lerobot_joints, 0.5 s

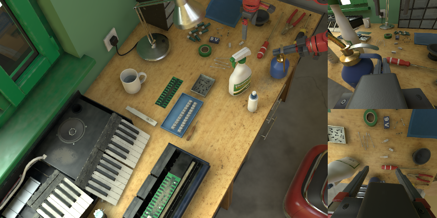R joints 44 33 -29 1 9 -34 15, 680 -181 180, 0 0 -100, 0 -100 0, 80. L joints -50 15 -13 10 -86 -31 93, 552 -196 74, 84 38 -39, 42 -91 0, 3. Torso joints 649. Camera 269 875 1527, 34 -36 -87, -85 -52 -12
{"right_j1.pos": 44.4, "right_j2.pos": 33.5, "right_j3.pos": -28.8, "right_j4.pos": 1.4, "right_j5.pos": 8.9, "right_j6.pos": -33.7, "right_j7.pos": 14.5, "right_grip.pos": 100, "left_j1.pos": -49.9, "left_j2.pos": 14.9, "left_j3.pos": -13.4, "left_j4.pos": 10.2, "left_j5.pos": -85.7, "left_j6.pos": -31.2, "left_j7.pos": 93.3, "left_grip.pos": 4, "t1.pos": 649.5}

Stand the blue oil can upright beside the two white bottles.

{"right_j1.pos": 44.6, "right_j2.pos": 33.5, "right_j3.pos": -28.9, "right_j4.pos": 1.4, "right_j5.pos": 8.9, "right_j6.pos": -33.7, "right_j7.pos": 14.6, "right_grip.pos": 100, "left_j1.pos": -49.9, "left_j2.pos": 14.6, "left_j3.pos": -13.9, "left_j4.pos": 11.4, "left_j5.pos": -87.1, "left_j6.pos": -31.6, "left_j7.pos": 88.9, "left_grip.pos": 0, "t1.pos": 649.7}
